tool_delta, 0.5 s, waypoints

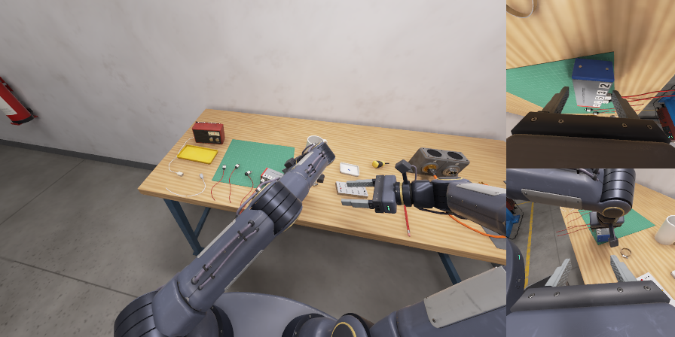R 303 469 361, -73 53 43, 51 0 86, 74. L 120 589 538, -50 82 29, -50 0 -86, 81. Camera 635, 0 70 71, 100 0 0

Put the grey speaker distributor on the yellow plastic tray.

R500500500 L499500512500500500460
